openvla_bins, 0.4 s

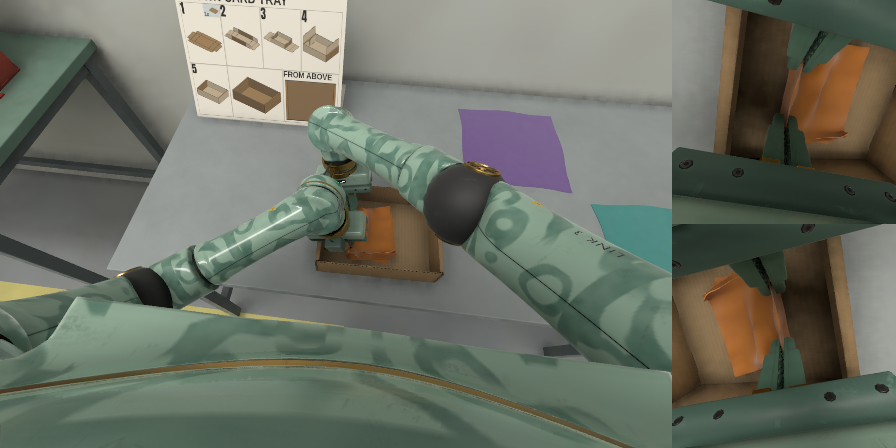R 36 -29 670, 20 69 70, -97 2 26, 3. L 26 35 636, 26 31 92, 96 -1 -26, 3. Base. Head 7 63. Camera 1400, 0 -45 -89

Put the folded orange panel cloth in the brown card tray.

127 130 131 128 128 128 1 127 130 131 128 129 127 4 128 128 128 128 128
